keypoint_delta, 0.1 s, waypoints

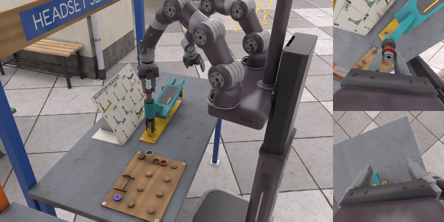R 167 797 1672, 26 84 47, 87 0 -49, 94. L -95 725 1278, 0 100 1, 96 0 28, 36. Base. Camera 1008, -1 55 83, 100 1 0

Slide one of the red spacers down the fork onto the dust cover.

R500500499500499501500499501 L500540500490500497510500503 B500500500
